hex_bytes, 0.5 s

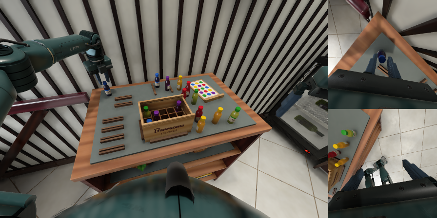R 361 235 195, 0 100 0, 86 0 -50, 110. L -318 360 569, -12 98 13, 72 0 70, 29. Base. Head 5 45. Camera 466, 0 71 71, 100 0 0

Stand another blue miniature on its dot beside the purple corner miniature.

8008008008008008000007FB7FF83D800800800FFF800800800800800
